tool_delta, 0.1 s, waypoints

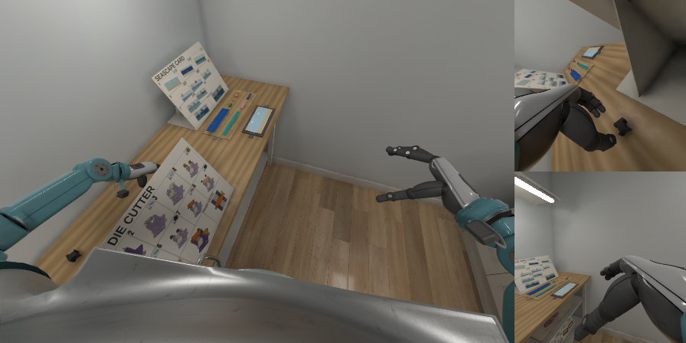R 294 343 235, -58 64 50, 35 -35 87, 96, tips 15 -12 123, 21 106 124, 4 106 125. L -392 617 380, 0 100 0, -52 0 -85, 45, tips 15 -17 124, 23 -77 125, 6 -77 125. Base. Camera 1552, 0 82 58, 100 0 0

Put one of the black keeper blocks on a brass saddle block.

R500500500 L510498538500500499499t500500500i500500500m500501500
